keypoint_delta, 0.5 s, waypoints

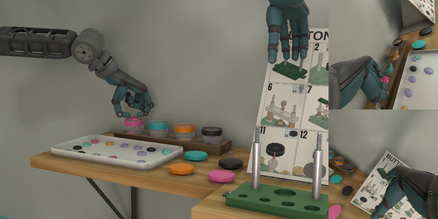R 228 61 958, 0 100 0, 49 0 87, 96, tips 15 -12 123, 21 106 124, 4 106 125, -13 107 122. L -79 246 1256, 3 100 4, -94 4 -33, 7, tips 18 -31 106, 18 -62 108, 6 -44 64, -10 -42 57. Camera 312, 0 17 98, 100 0 0

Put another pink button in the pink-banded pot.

R500500500 L499507539496501501505500503t500502501i500498500m500500500r500500501
